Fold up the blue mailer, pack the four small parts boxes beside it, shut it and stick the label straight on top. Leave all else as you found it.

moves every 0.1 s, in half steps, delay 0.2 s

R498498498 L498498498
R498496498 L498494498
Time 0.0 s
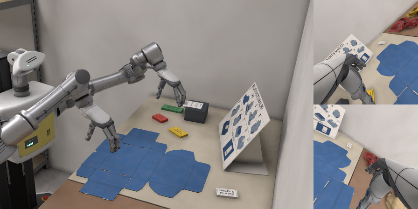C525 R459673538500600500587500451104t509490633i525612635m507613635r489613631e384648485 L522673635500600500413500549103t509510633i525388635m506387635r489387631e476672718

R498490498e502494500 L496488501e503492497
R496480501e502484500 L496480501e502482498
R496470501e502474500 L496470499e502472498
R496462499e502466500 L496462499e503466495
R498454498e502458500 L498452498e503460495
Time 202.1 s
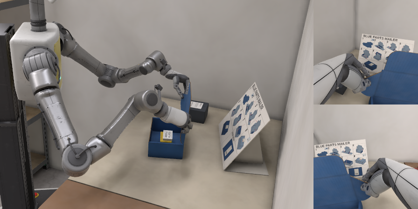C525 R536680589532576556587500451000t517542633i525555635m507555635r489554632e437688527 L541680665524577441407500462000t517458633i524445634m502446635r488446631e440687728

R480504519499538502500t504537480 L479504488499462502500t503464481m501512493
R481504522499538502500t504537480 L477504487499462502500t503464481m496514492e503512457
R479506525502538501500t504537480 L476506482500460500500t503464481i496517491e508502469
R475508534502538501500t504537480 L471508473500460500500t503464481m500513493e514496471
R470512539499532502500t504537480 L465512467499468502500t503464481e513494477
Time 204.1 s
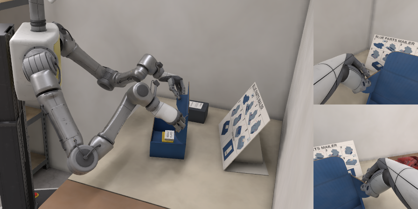C525 R534680591543577547574500433000t517542634i524555635m506554635r489552630e439692534 L539681663536577448418500443000t517459633i527445634m507447634r488449630e441686727

Rt504537480 Lt501463481
Rt503537480 Lt501463480i492514493
Rt503537480 Lt501462480i492513493r500506497
Rt501524490i498488495m500494497r500497498 Lt500476490i495509496m498506497r500504498
R497498501502500501500t500504499i500498500m500499500r500499500 Lt500496499i501503499m500501500r500501500
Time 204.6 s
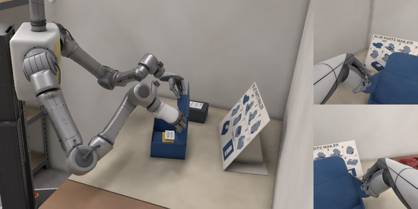C525 R534680591543577548575499433000t517542633i524556635m506554635r489552630e439692534 L538680663536577447417500444000t517459634i526445634m508447634r489449630e441686727

Rt500499500i500501500m500501500r500501500 L499498502498500499500t500501500i502500500m501500500r500499500
Li502500500m501499500r500499500
Rt500500499i500501499m500501499r500501500 Lt500500499i501499499r500498500
Ri500501500m500501500r500502500 Li501499499m500498499
Rt500497499i500504500m500504500r500505500 Lt500502500i501494500m500494500r500494500
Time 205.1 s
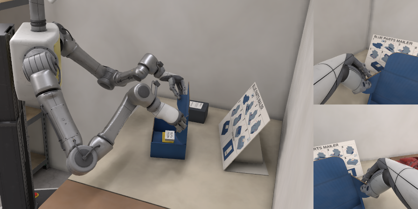C525 R534680591543577548575500433001t517539634i524557635m506556635r489553630e439692534 L539680664536577447417500444001t516462634i530445634m508446635r489448630e441686727

Rt499493500i500509500m500511500r500513501 Lt499506500i500490501m500488500r500491500
Rt498490500i500511500m500513500r500510500 Lt498509500i497487501m499486501r500486501
Rt498489501i501512501m501514501r500511501 Lt498510500i496487501m499487501r500484501
Rt498490501i501512501m501512501r500512501 Lt498510501i497489501m499488501r500486501
Rt498490500i500512500m501511500r500512501 Lt498510500i498489500m499489500r500488500
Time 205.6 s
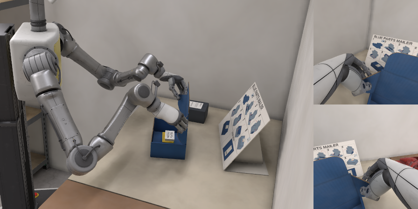C525 R534680591543577548575500433020t515531633i524567635m506567635r489565630e439692534 L539680663536577447417500444020t515469634i528433635m508432635r489435631e441686727

Rt498490500i500511500m500511500r500513500 Lt498511500i498489500m499489500r500488500
Rt499493500r500510500 Lt499507500r500491500
Rt500497500i500504500m500504500r500507500 Lt500503500
hold
Lt500499500
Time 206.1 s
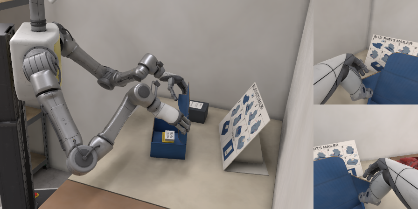C525 R534681591543577548575500433050t513517634i525583636m506584636r488583631e439692534 L539680663536577447417500444050t513483634i525417635m506417635r489416631e441686727

hold
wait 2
R492498494498496499500 L493498510501504498500
R480496477496486498500 L484498528503514499500
R469494463495478497500 L475496543505522498500
R464492456495476497500e452472430 L471494551506524496500e474486572
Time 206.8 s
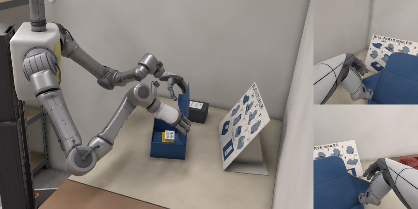C525 R531680588540577549579499438050t513518634i525584635m507584636r488584631e436691531 L537681667533577446414501449050t513483634i525416635m506416635r489416631e440686730

R471494459495474497500 L477494549506526496500
R489494468493472497500 L493494539506528496500
R508494475491470496500 L509494527507532495500
R519494478489468495500 L524494520510532494500
R525494481488468492500 L529492518511532492500
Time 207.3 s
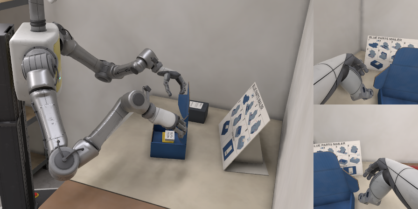C525 R527679580530579553590493458050t513518634i525584635m507584636r488584631e426683515 L534680676523580444405507470050t513483634i525416635m506416635r489416631e435681746

R527492484490468493500 L528492516509532491500
R527492486490466493500 L528492511509534491500
R526490492491466491500 L526492506507534490500
R525492499492466489500 L526492501505534489500
R525492503492468489500 L524494496505532489500
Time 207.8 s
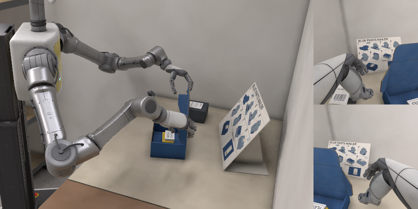C525 R535678576518583553598484491050t513518634i525584635m507584636r488584631e428670506 L542678679512583446401516504050t513483634i525416635m506416635r489416631e439670753

R524492505493468488500 L525492494505532489500
R522494509494468488500 L521492493505532489500
R521494512494468490500 L517494488505534489500
R515492520496466489500 L512494479503534488500
R512492526496466489500 L509494473502534487500
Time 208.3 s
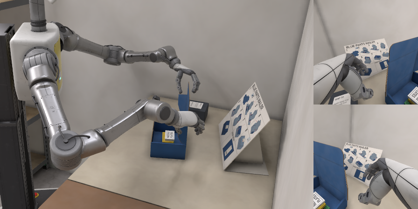C525 R541677578511585552594475521050t513518634i525584635m507584636r488584631e435660504 L548677676503585447409525534050t513483634i525416635m506416635r489416631e446659753

R509494531498466490500 L506494469501532489500
R508494528498472490500 L503494475500528491500
R503496517500484496500 L500496487500516496500
hold
hold
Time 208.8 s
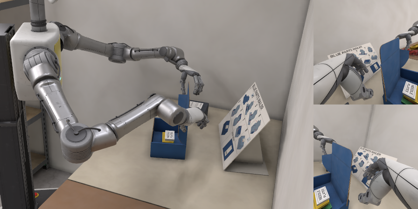C525 R544677583504585552585469543050t513518634i525584635m507584636r488584631e442655506 L550677670498585448421531553050t513483634i525416635m506416635r489416631e452655748

hold
hold
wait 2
R498498504 L497498501
hold
hold
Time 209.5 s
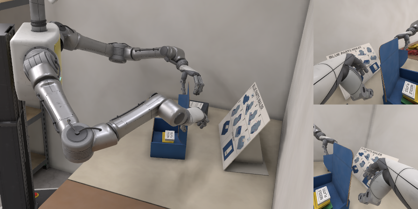C525 R544677584504585553585469542050t513518634i525584635m507584636r488584631e442655506 L549676670498585448421530553050t513483634i525416635m506416635r489416631e452655748

R497498501
R496498503 L496498500
R492500516 L489500486
R487502536 L482502469e500504496
R479504543499498497500 L473504463e497508496
R472504540 L467502467e493510501
R467504535 L462504468
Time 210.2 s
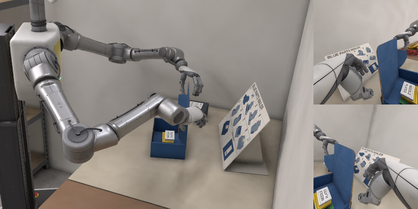C525 R542677588504585552585469542050t513518634i525584635m507584636r488584631e443657507 L547677666498585448421530553050t513483634i525416635m506416635r489416631e452656748

R466504535 L461502470
R467506535 L463506471
R472506540 L466506468
R473508538 L469508467
R472512535 L468512469
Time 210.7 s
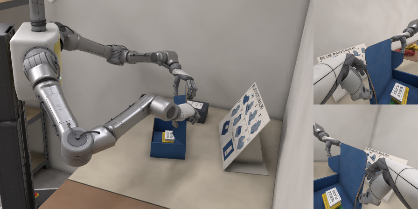C525 R535679597505585552585469543052t513516634i525584635m507584636r488584631e441662508 L538679657498585448421530553051t513484634i525416635m506416635r489416631e449660748

R468520525t500503500 L466520479t501497500
R466526515 L465526490
R466532506t501503500i501498500 L465532499t501496500i500500501
R469534505 L468534502
R471538504t500503500 L471538504500498500500t501497499
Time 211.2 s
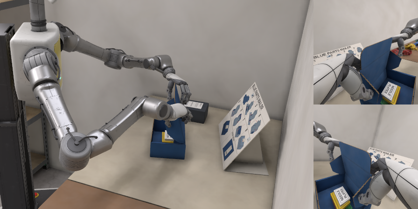C525 R527685603505585552585468543052t513517634i525585635m507584636r488584631e436668509 L530684652498585448421531553051t513483634i525415635m506416635r489416631e445667749

R475540501i500497500 L474540503
R478542500 L478542505i501502500
R480544499 L482542505
R487530500499500502500 L488530503i500503499
R493514501i499496500
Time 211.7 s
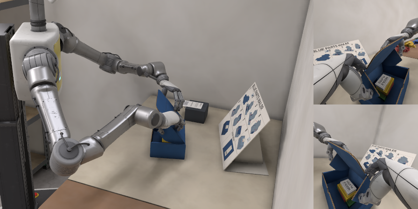C525 R521695603505585553585468543052t513517634i526585636m507585636r488584631e430674509 L524695653498585448421531552051t513483633i526415636m506416635r489416631e439674750

Li499502499
hold
R500498500i499499499r500501500 Lt501497501
R521476488494498508500t500498500i499503499m499503499r500505500
R545446475485496517500t499494500i499508500m499508500r500508500 Lt501496501
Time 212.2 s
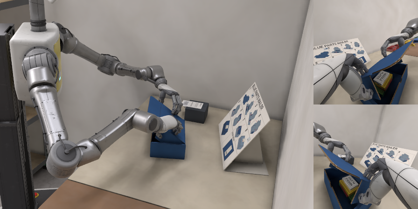C525 R520697603504585552585470543051t513517634i525584635m507585636r488585631e429674509 L523697653498585448421531553051t513483634i525416635m506415635r489416631e438674750

R557438479478494523500t498489500i500512501m500511500r500510500
R549454495474494525500t498489499i500511500m500510500r500510500 Lm500501500
R542470509474494527500t499492500r500506500
R538478518474494527500 Lt501497499
R536486526476496526500t500499500 Lm500502499
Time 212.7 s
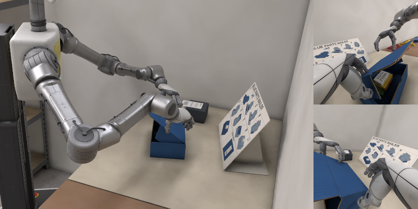C525 R532687599484592536586495551075t511505634i524597635m506597635r488598631e450656512 L523697653498585448421530553050t513482635i525416635m506415635r489416631e438674750

R530496534476496526500 Lt500498499
R526506539477496529500 Li500501501
R521512544477496529500
R520514547478498527500 Lm500502500
R520516547476498526500
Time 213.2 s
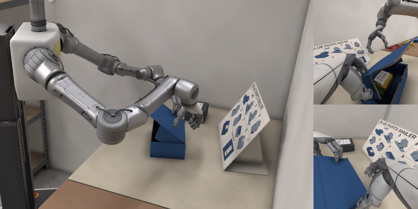C525 R539687607459590516581528552077t511504634i524598635m506598635r488598631e471648530 L523697653498585448421531553050t513482634i525416636m506416635r489416631e438674750

R520516545476496526500
R519518544478496527500
R513526537482496524500 Li499502499
R508536530483498521500 Lm500502500
R500546518488498516500
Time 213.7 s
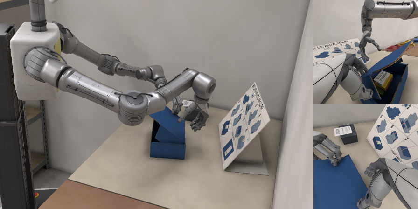C525 R543692618437577498568557546077t511504634i524598635m506598635r488598631e485643556 L523697653498585448421531553050t513482634i525416636m507416635r489416631e438674750

R494552508492496512500
R488544503497496507500
R482528500498498504500 Li500501500
R485512499
hold
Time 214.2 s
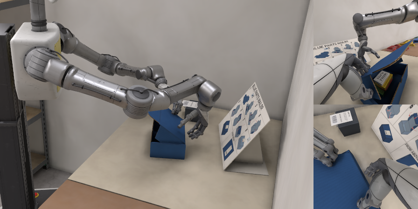C525 R542703620428569492560567544077t511504634i524598635m506598635r488598631e487646567 L523697653498585448421531553050t513482634i524416635m507416635r489416631e438674750

R496498498500500500500 Lm500502500
Lt500498500
L497498501r500501500
L496488531504496500500t501495500i501500500m500501500r500505500
L491472569512490499500
L476456573513484495500t500497500i500502500m500501500r500504500
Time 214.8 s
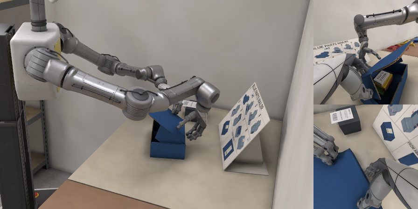C525 R541704620428569492560567544077t511504634i524598635m506598635r488598631e487647566 L523696655499586449420530552048t513481634i525416635m507416635r489417631e437674752

L454448549514480489500t500495499i499505499m500502499r500502500
R496498500 L437442521513476482500t500494499i499506499m500503499
L427438505513474477500t500493499i500505500m500504500
L422438496512474475500t500502501i500500501m500501501
L423438494512474475500t500499500i500501500r500499500
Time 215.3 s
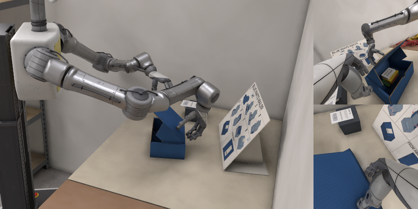C525 R541704620428569492560567543077t511504634i524598635m506598635r488598631e487646567 L510681667521590462415536538035t515472633i525422635m507420635r489421631e426677760

L429444481513474477500t499505501i500499500m500501500
L441452465512476479500
L458466435510474480500i500500501
L475478408506474483500
L486486391506474483500e561530359
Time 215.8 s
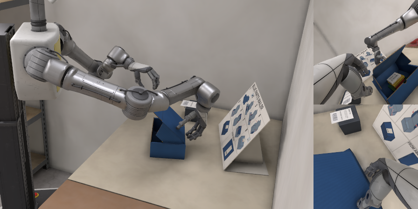C525 R541704620428569491560567543077t511504634i524598635m506598635r488598631e487646567 L497670662544587477416549524040t514477634i525421635m507421635r489420631e426688747

L489490384508474484500e559518355
L487490383508474484500e550508355
L487490389505474485500e538498361
L490492424503482488500
L495496469
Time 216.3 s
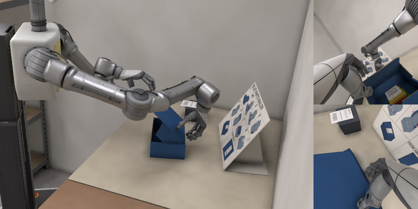C525 R541704620428569492560567544077t511504634i524598635m506598635r488598631e487646567 L495667631561579496421561505040t514477634i524422636m507421635r489420631e439693709

hold
hold
L512512503
L527526500499502497500
R498498499500502500500 L535532501500502496500
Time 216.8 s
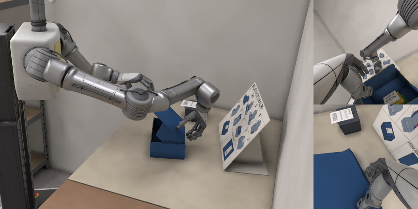C525 R541704620428569492560567544078t511504634i524598635m506598635r488598631e487646567 L496668630562579497421562504040t514477634i524422636m507421635r489420631e440693705

L532528502501502494500
L519516502
R495498502
hold
L497498501
